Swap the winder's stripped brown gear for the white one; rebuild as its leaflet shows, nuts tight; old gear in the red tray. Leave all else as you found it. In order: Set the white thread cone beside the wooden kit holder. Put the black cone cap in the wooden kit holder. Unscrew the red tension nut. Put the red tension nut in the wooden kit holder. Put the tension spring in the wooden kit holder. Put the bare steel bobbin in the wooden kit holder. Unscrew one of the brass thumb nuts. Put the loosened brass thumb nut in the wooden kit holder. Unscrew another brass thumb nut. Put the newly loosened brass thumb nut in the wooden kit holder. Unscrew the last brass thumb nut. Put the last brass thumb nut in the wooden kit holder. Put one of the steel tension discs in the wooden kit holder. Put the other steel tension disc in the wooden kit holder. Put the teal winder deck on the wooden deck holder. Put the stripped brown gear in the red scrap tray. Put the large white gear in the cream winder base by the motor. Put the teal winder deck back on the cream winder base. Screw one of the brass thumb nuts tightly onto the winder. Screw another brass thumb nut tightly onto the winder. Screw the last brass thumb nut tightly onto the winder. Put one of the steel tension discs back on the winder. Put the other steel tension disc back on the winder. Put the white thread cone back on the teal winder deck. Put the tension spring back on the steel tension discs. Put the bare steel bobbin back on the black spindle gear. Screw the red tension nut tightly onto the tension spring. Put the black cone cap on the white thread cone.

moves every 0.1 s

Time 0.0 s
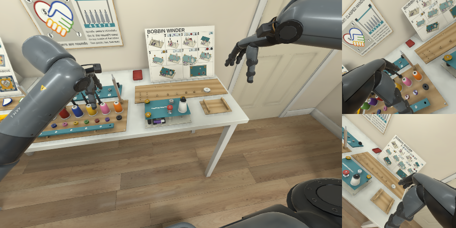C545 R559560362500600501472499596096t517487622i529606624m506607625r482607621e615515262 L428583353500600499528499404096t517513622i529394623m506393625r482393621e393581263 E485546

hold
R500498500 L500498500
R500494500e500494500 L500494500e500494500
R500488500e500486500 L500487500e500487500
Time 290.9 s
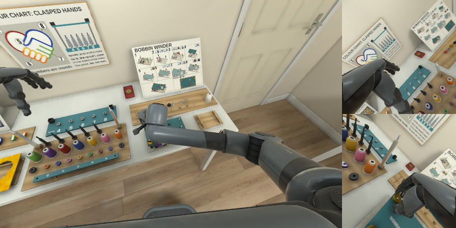C551 R470644344501600500437500577027t517525624i525569625m506569625r487540567e570600295 L392580328500600500511500401096t517513622i529394623m506393625r482393621e383588233 E495552

R500500500500472501500
R500499500500490501500 L499500499
hold
hold
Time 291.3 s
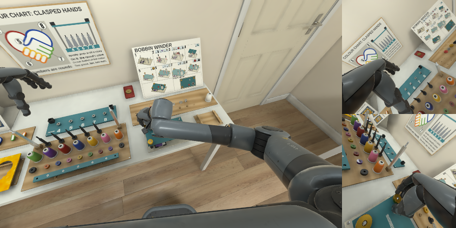C551 R470644344500600501425500566027t517525624i525569625m506569625r487540567e574596298 L391580327500600500511500401096t517513622i529394623m506393625r482393621e383588233 E495552

hold
hold
Rt500506500i499494500m500495500
hold
Rt500506500i500498500m500495500
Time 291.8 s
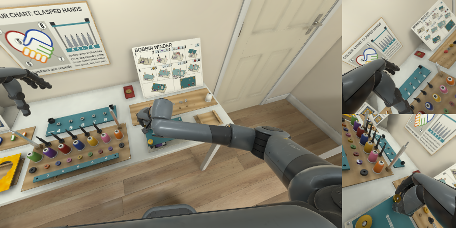C551 R470644344500600500425499566020t517529624i525567626m506565625r487540567e574596298 L391580327500600500511500401096t517513622i529394623m506393625r482393621e383588233 E495552

Rt500506500m500495500
R501501499t500502500i500497499m500499500
Rt502520493i499485496m500491496r500500499
Rt504534484i498477492m500484491r500500497
Rt506540479i498474490m500480490
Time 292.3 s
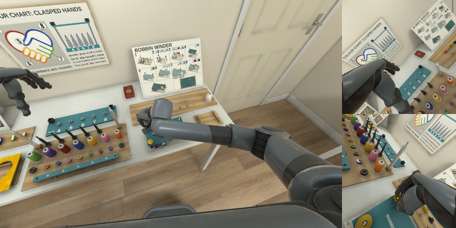C551 R470644344500600500425500566014t516533623i525566625m506562624r487540565e575596298 L391580327500600500511500401096t517513622i529394623m506393625r482393621e383588233 E495552

R500500499500507500500t505535483i498476491m500484492r500500497
R500500499500520500500t506534483m500485493r500500497
R499500499500529500500t507536481i498475490m500485492r500500497e483515491
R499500499500532500500t509540478i498473489m500482491r500500497
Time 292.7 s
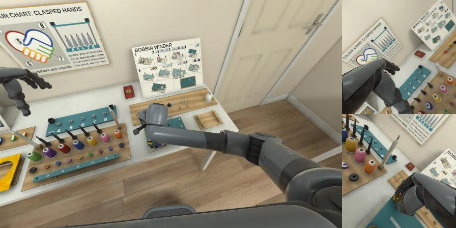C551 R470644343499600500449500586013t512534623i525565625m506562624r487540561e571601295 L391580327500600500511500401096t517513622i529394623m506393625r482393621e383588233 E495552

R499499500500525500500t512544474i498472488m500479489r500500497
R500499500500513500500t515545472i498471487m500478488
Rr500501498
Ri498470486m500483490r500501498
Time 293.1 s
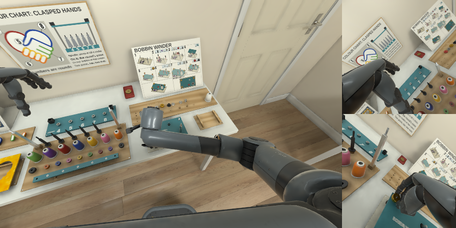C551 R471645344499600500465500594003t511538621i525566625m506548618r487541558e566604293 L391580327500600500511500401096t517513622i529394623m506393625r482393621e382588233 E495552

Rt516540475m500493496
Rt509522491i499483495m500497498
Rt499500500i500499500m500499500r500499501
Rt500499500i500501500m500501500
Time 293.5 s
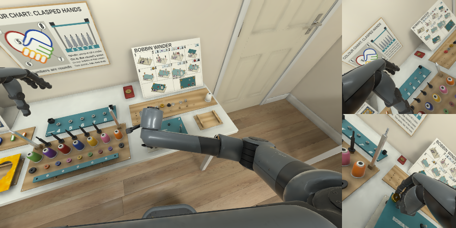C551 R471645344500600500465500594005t510536622i525567626m506548618r487541558e566604293 L391580327500600500511500401096t517513622i529394623m506393625r482393621e383588233 E495552

Rt500499500i500501500m500502500
Rt500499499i500501499m500503500
Rt500499500i500502500m500504501
Rt503490500i501507499m500516504r500500503
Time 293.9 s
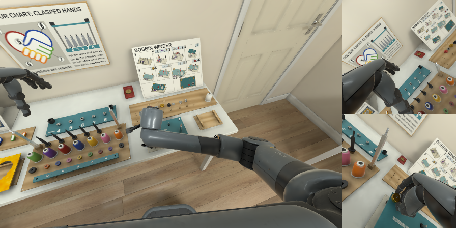C551 R471645344500600500465500594009t510534621i526569625m506550617r487540558e566604293 L391580327500600500511500401096t517513622i529394623m506393625r482393621e383588233 E495552

Rt505487502i501508500m500524507r500500505
Rt505490502i500504500m500529508r500500506
Ri500499500m500526506r500500505
Rt502498500i500497499m500504501
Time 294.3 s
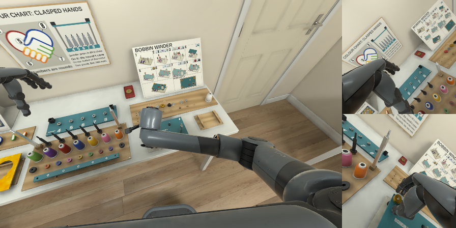C551 R470644343500600500464500593039t515522623i526574625m506581625r487540565e566604293 L392580327500600500511500401096t517513622i529394623m506393625r482393621e383588233 E495552

Ri500497500m500494500r500500502 L501499500
R502494500 L502499500
R501484500
R502477505
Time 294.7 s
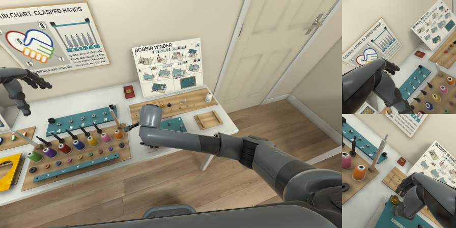C551 R470640344499600500464500593034t516521623i526572625m506573625r487540566e566603293 L392580328500600500511500401096t517513622i529394623m506393625r482393621e383588233 E495552

R505474513t500500501m500499500 L500500500
R509481525
R514495538500501500500e503487511
R517505545e503487511
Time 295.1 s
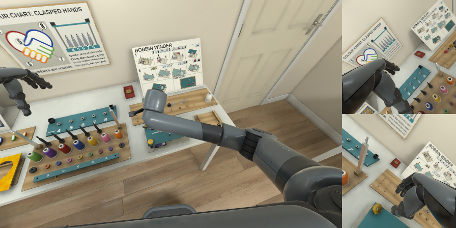C551 R475635357500600500465500594034t516521624i526572625m506572625r487540566e567599298 L392580328500600500511500401096t517513622i529394623m506393625r482393621e383588233 E495552

R517508547500501500500 L499500500
R516509546500501500500
R517509546
R517511545501501500500
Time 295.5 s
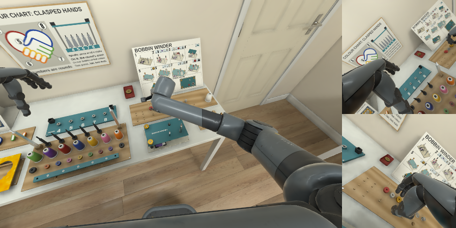C551 R482639377500600500466500594034t516521624i526572625m506572625r487540566e566594302 L391580327500600500511500401096t517513622i529394623m506393625r482393621e383588233 E495552

R516515543
R512520533
R507524518
R502519506
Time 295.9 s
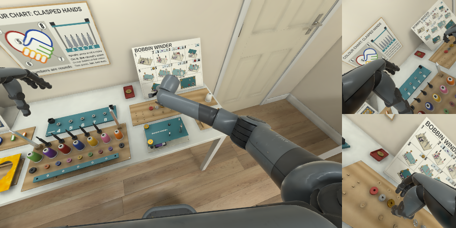C551 R486647389500600500467500594034t516521624i526572625m506572625r487540566e560592304 L391580327500600500511500401096t517513622i529394623m506393625r482393621e383588233 E495552

R501510501
hold
R500500499
hold
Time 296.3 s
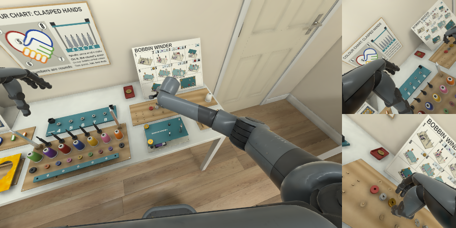C551 R486649389500600500467500594034t516521624i526572625m506572625r487540566e560593304 L391580327500600500511500401096t517513622i529394623m506393625r482393621e383588233 E495552

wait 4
R499499500
hold
hold
hold
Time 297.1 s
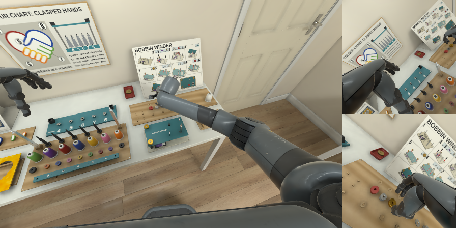C551 R486649389500600500467500594034t516521624i526572625m506572625r487540566e560593304 L391580327500600500511500401096t517513622i529394623m506393625r482393621e383588233 E495552

R500510500500501500500
R499520501
R500520501
R500514500e497500500
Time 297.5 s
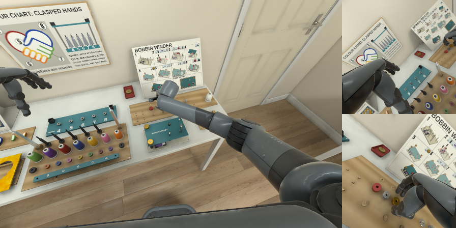C551 R485654390500600500468500595034t516521624i526572625m506572625r487540566e557594303 L391580327500600500511500401096t517513622i529394623m506393625r482393621e383588233 E495552

R501508499e500499501
R501502500
hold
hold
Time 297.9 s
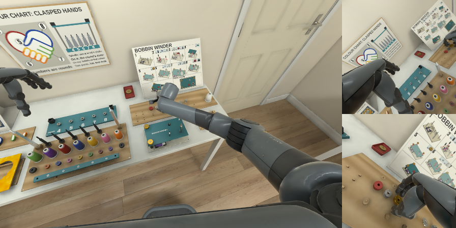C551 R486657390500600500468500595034t516521624i526572625m506572625r487540566e557594303 L391580327500600500511500401096t517513622i529394623m506393625r482393621e383588233 E495552

Rt500504500i500496500m500497500
Rt500506500i499494500m500495500
Rt500506500i499494500m500495500
Rt500506500i499494500m500494500
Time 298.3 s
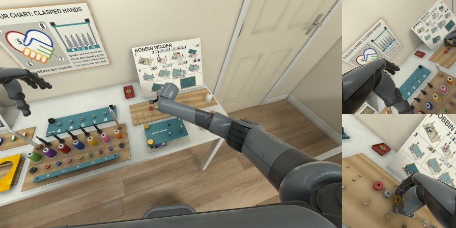C551 R486657390500600500468500595023t516527624i525566625m506567625r487540566e557594303 L391580327500600500511500401096t517513622i529394623m506393625r482393621e383588233 E495552

Rt500503500i500498500m500497500
Rt501510497i499494498m500495498r500500499
Rt502518494i499490497m500492497r500500497
Rt502519493i499489496m500492496
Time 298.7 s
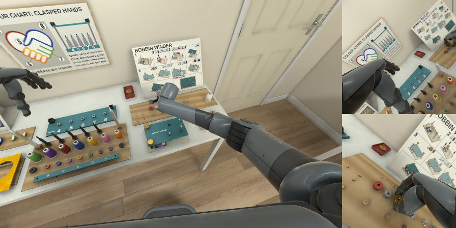C551 R486657390500600500468500595016t516531623i525563625m506564624r487540565e557594303 L391580327500600500511500401096t517513622i529394623m506393625r482393621e383588233 E495552

Rt502519494m500492497r500500497
Ri499489496m500491496r500500497
Rt503521493i499488496m500490496r500500497
Rr500500497
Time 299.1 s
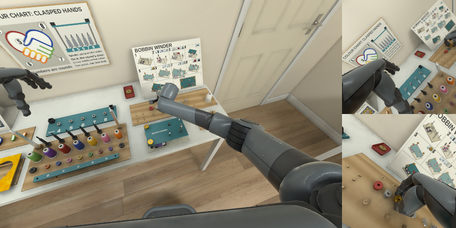C551 R486657390500600500468500595016t516531623i525563624m506564624r487540561e557594303 L391580327500600500511500401096t517513622i529394623m506393625r482393621e383588233 E495552

Rt504520493i499489496m500491496r500500497
R500498500t504519494i499490497m500492497
R500491500r500501498
R500483500t503519494
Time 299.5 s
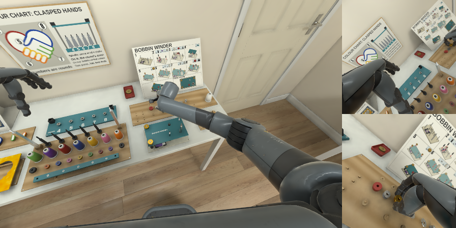C551 R486654390500600500468500595016t517531623i525563624m506564624r487541558e557594303 L391580327500600500511500401096t517513622i529394623m506393625r482393621e383588233 E495552

R502476497t502518494r500501499
R505472493r500501499
R513473483
R521476473t503516495i499490497m500493497r500501499
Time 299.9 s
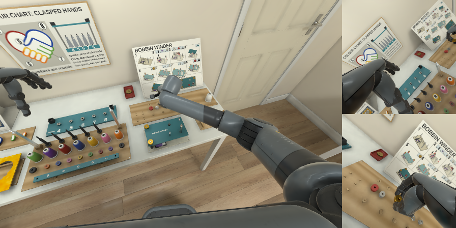C551 R490643384500600501468499595016t516531623i525563624m506564624r487542557e566593303 L391581327500600499511499401096t517513622i529394623m506393625r482393621e383588233 E495552

R527481467499500500500r500501499
R529483465i499491497
R529485463t502516495e540501481
R528486463e539498480
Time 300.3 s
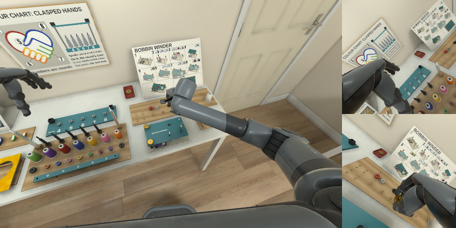C551 R502635369499600501468499595016t517531623i525563624m506564624r486543556e583595295 L391580327500600500511500401096t517513622i529394623m506393625r482393621e383588233 E495552

R528490464
R526495467
R518507477
R508518489
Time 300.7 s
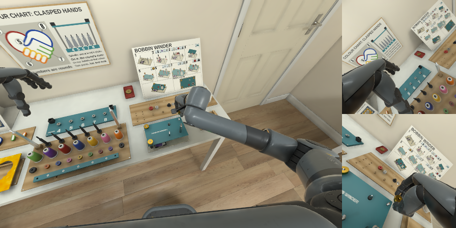C551 R512635358499600501468499595016t516531623i525563624m506564624r486543556e596595286 L391580327500600500511500401096t517513622i529394623m506393625r482393621e383588233 E495552

R502515496
hold
hold
hold
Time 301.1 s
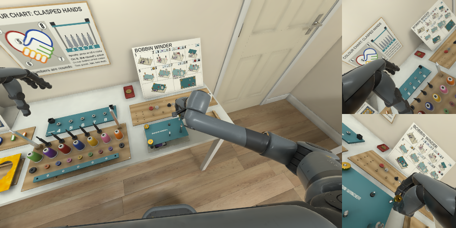C551 R512638357500600500468500595016t516531623i525563624m506564624r486543556e597596284 L391580327500600500511500401096t517513622i529394623m506393625r482393621e383588233 E495552

hold
hold
hold
R496502498
R494504496
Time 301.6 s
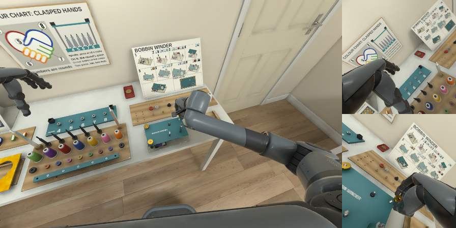C551 R511638357500600500468500595016t516531623i525563624m506564624r486543556e596596284 L391580327500600500511500401096t517513622i529394623m506393625r482393621e383588233 E495552

R495506497
R498507499
R500507500
R500506500
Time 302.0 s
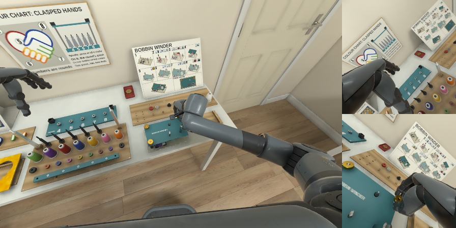C551 R510641356500600500468500595016t516531623i525563624m506564624r486543556e595598284 L391580327500600500511500401096t517513622i529394623m506393625r482393621e383588233 E495552

R500504499
hold
Rt502517494i499490497
hold
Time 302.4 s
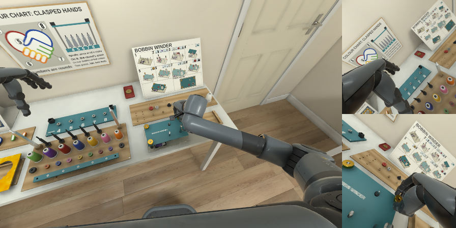C551 R510642356500600500468500595016t516531623i525563624m506564624r486543556e595598284 L391580327500600500511500401096t517513622i529394623m506393625r482393621e383588233 E495552

R500501499
R500503499t503518494i499489496m500491497
R501505499t503519494i499488496
hold
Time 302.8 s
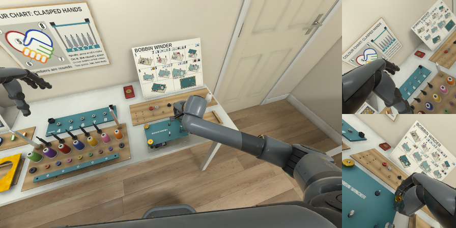C551 R510643356500600500468500595016t516532623i525563624m506564624r486543556e595598283 L391580327500600500511500401096t517513622i529394623m506393625r482393621e383588233 E495552

Rm500490496
hold
R500500499
Rt502513496i499491497m500493497
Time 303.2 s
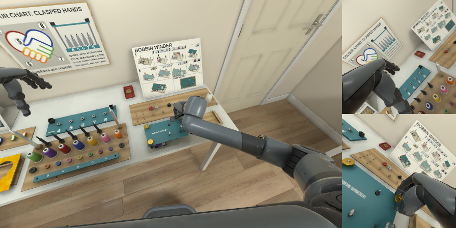C551 R510643356500600500468500595016t516532623i525563624m506564624r486543556e595598283 L391580327500600500511500401096t517513622i529394623m506393625r482393621e383588233 E495552

R500500500t501505499i500497499m500498499
R500500502t500499500i500501500m500501500
R499500507t500499500i500501500m500501500
R497501511t500499500i500502500m500502500
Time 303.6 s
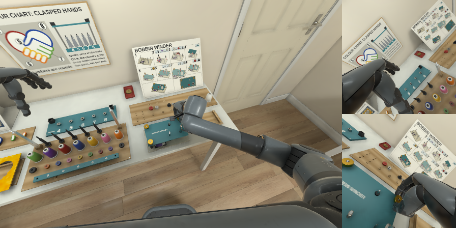C551 R510644357500600500468500595021t516527624i525564624m506565624r486543556e594598284 L391580327500600500511500401096t517513622i529394623m506393625r482393621e383588233 E495552

R491501510t500500499i500503500m500503500
R487501509t501500499i501506500m500506500r500499502
R487500513t502502499i501506500r500499505
R493500517t503505499r500497506
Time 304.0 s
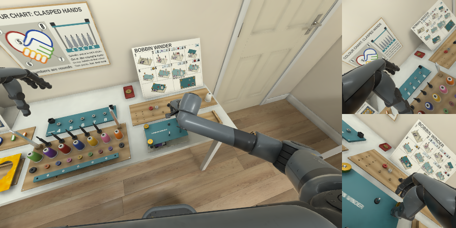C551 R505644361500600499468500595038t516516624i526570624m506571624r487542558e589599288 L391580327500600500511500401096t517513622i529394623m506393625r482393621e383588233 E495552

R502500518t501508499r500498506
R512499516t499509499r500499505e504493504
R519499510t496507499r500500504e511493499
R523500503t493504499e515495494 L503499501
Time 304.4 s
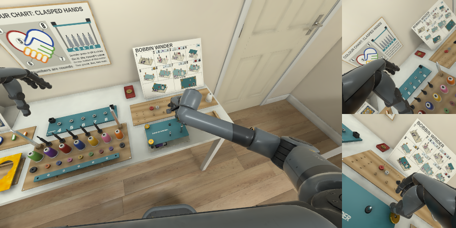C551 R508644366499600500468500595027t523528622i526572624m506572624r487540565e590597289 L392581327500600500511500401096t517513622i529394623m506393625r482393621e384588233 E495552

R519502492t492497500
R512502484500500500500t493492501 L503499500
R500502482t496488502
R489501484t499487502 L499500498
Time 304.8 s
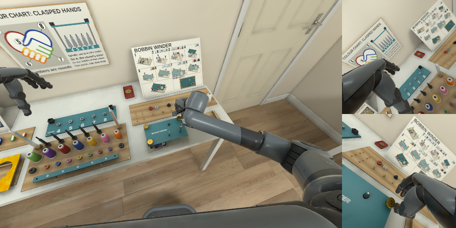C551 R512644362500600500468500595029t513527622i526572624m506572624r487540566e594597285 L392580328500600499511499401096t517513622i529394623m506393625r482393621e382588233 E495552

R482500492t501491502 L497500498
R480500500t504495501
R485499510t504499501 L498501500
R492499516t504503500
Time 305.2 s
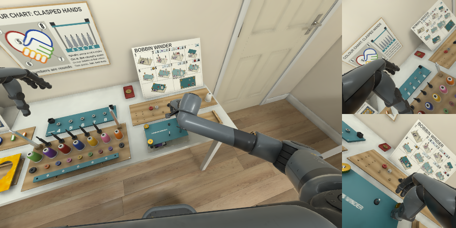C551 R505644361500600500468500595043t515512624i526572624m506572624r487540566e590599288 L391580327500600500511500401096t517513622i529394623m506393625r482393621e383588233 E495552

R502500517t503507500
R512499515t501511499 L502500501
R519500509t497512499
R523501503t494510499
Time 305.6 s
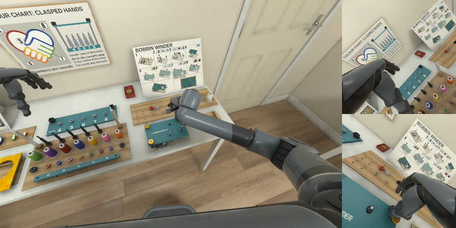C551 R507644365499600500468500595039t527517624i526572624m506572624r487540566e590598289 L392581327500600500511500401096t517513622i529394623m506393625r482393621e384588233 E495552

R523501496t491510499 L503499502
R520501491t487507499e517495491
R513501490t484502500 L505498502
R504501492t482501499
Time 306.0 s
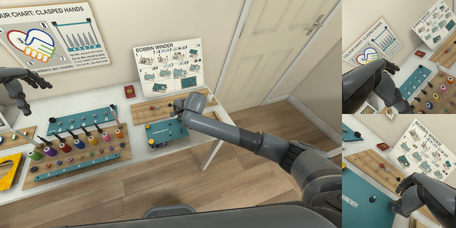C551 R510644361499600500469500595033t527523624i526572624m506572624r487540566e594598286 L392580328500600500511500401096t517513622i529394623m506393625r482393621e384588234 E495552

R495502498t484503499
R486501504t487505498 L500501501
R485500511 L497501500
R490500517 L496501499
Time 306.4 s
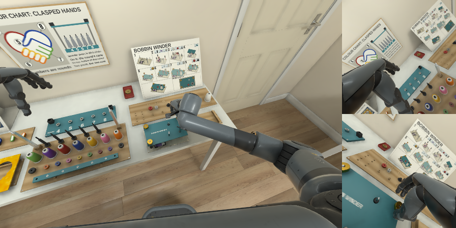C551 R506644361500600500468500595043t506512623i526572624m506572624r487540566e590599288 L392580328500600500511500401096t517513622i529394623m506393625r482393621e383588234 E495552

R499499519501499500500t503516499 L498501499
R508499519t507523499
R515500515t508531499
R517500509t507536497
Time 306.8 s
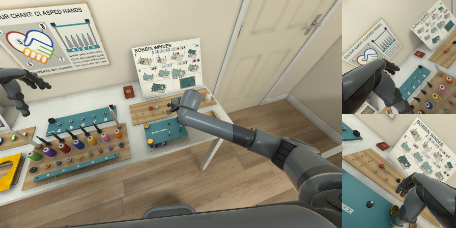C551 R508644366500600500468500595051t507505623i526572624m506572624r487540566e590598290 L391580327500600500511500401096t517513622i529394623m506393625r482393621e383588234 E495552

R511500499t510536496
R505500488t510521496 L499501502
R499498484t506508498 L500499500
R491498485t505499501
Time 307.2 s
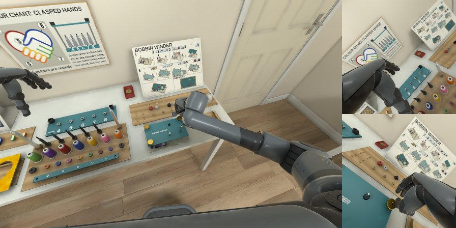C551 R512644362500600501468499595011t516544618i526572624m506572624r487540566e594598285 L392580327500600499511499401096t517513622i529394623m506393625r482393621e383588233 E495552

R482500490t505490504
R479502496t504481506 L498501499
R484503504t503475507
R492502512t500475506e490497511
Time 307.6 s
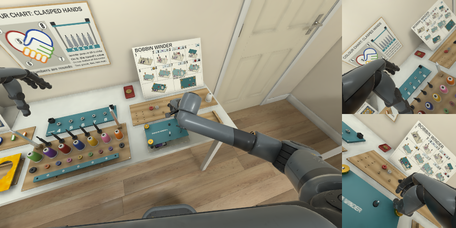C551 R506644361500600500467499595018t521538620i526572624m506572624r487540566e589599287 L391580327500600499511499401096t517513622i529394623m506393625r482393621e383588233 E495552

R504500516t498485503 L503499501
R513500515t497495500
R519501508t494500499
R522501500t492499500
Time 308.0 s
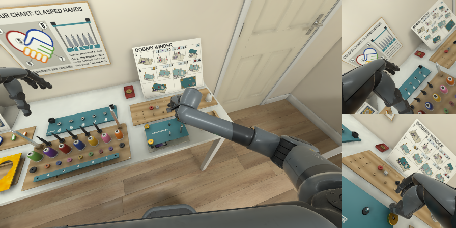C551 R508643367499600501468499595029t523526623i526572624m506572624r487540566e590597289 L392581328500600500511500401096t517513622i529394623m506393625r482393621e384588233 E495552

R519502490t490495501
R512503482t493491501
R500503480t495488501
R489500484500500500500t499491501
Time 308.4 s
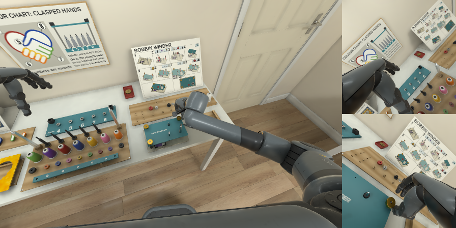C551 R512644362500600501468499595034t513521623i526572624m506572624r487540566e594597285 L392580328500600500511500401096t517513622i529394623m506393625r482393621e382588233 E495552

R481499493t502497500 L497500499
R481500502t503501500
R486500511t504504500
R493500516t503507500
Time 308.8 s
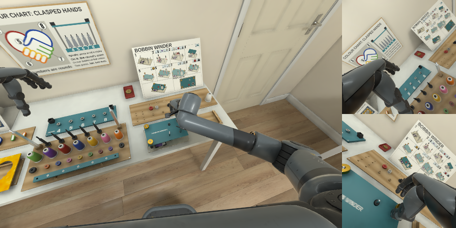C551 R505644361500600500468500595042t516513624i526572624m506572624r487540566e589599288 L392580327500600500511500401096t517513622i529394623m506393625r482393621e383588233 E495552

R503500518t502510500
R512500517t500511499
R520500510t497509499e511493499
R523500501t494506499e516493495
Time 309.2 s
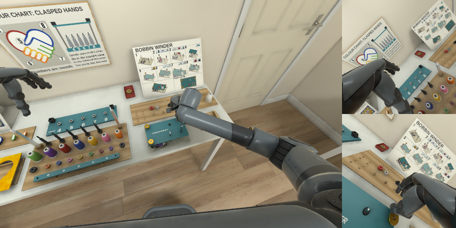C551 R508644367499600500468500595028t522527623i526572624m506572624r487540566e590597289 L392580327500600500511500401096t517513622i529394623m506393625r482393621e384588233 E495552

R520501490t494499500 L503499501
R512502483t495495501
R500502482t496491502
R489501484t499489502 L499500498
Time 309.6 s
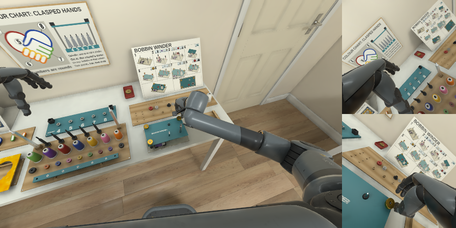C551 R512644362500600501468499595026t513529622i526572624m506572624r487540566e594597285 L392580328500600499511500401096t517513622i529394623m506393625r482393621e382588233 E495552

R481501491t502489501
R478500499t506494501
R482499509t507500500 L497501500
R490499517t506506500
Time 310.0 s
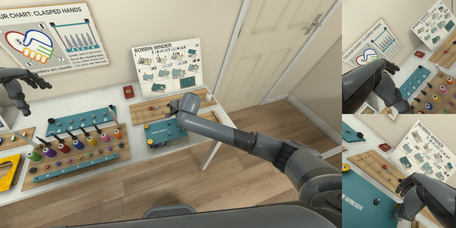C551 R505644361500600500468500595043t515512624i526572624m506572624r487540566e589599288 L391580327500600500511500401096t517513622i529394623m506393625r482393621e383588233 E495552

R501500519t504509500
R513500517t501511499 L502500501
R520500509t498509499
R523500500t495505499 L503499501
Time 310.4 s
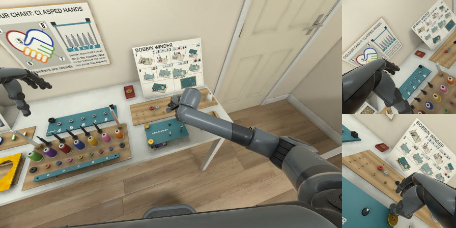C551 R508644367499600500468500595030t522525623i526572624m506572624r487540566e589598289 L392581327500600500511500401096t517513622i529394623m506393625r482393621e383588233 E495552

R519501490t494499500
R512502483t495495501
R500502481t496491502e508500493
R491502481t499488502
